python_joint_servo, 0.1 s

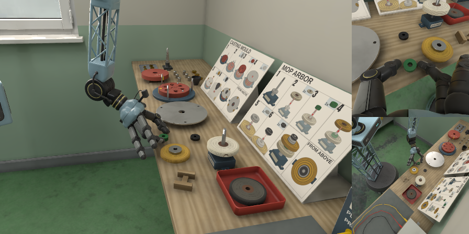R joints -19 65 9 119 74 -64 92, 626 51 871, 51 -64 -58, -78 -62 0, 41, tips 0 -35 176, 30 122 160, 0 29 178, -30 125 157. Torso joints 679. Base. Camera 137 -635 1372, 56 69 -45, 78 -62 2
arm.servo_j([-0.334, 1.140, 0.163, 2.080, 1.286, -1.116, 1.607])
arm.gripper.move(0.041)
arm.move_thumb(0.000, -0.035, 0.176)
arm.move_index(0.030, 0.122, 0.160)
arm.move_middle(0.000, 0.029, 0.178)
arm.move_ring(-0.030, 0.125, 0.157)
torso.move(0.679)
base.move(0.000, 0.000, 0.000)

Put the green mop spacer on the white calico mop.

arm.gripper.move(0.026)
arm.move_thumb(0.000, -0.024, 0.176)
arm.move_index(0.030, 0.125, 0.157)
arm.move_middle(0.000, 0.024, 0.178)
arm.move_ring(-0.030, 0.124, 0.157)
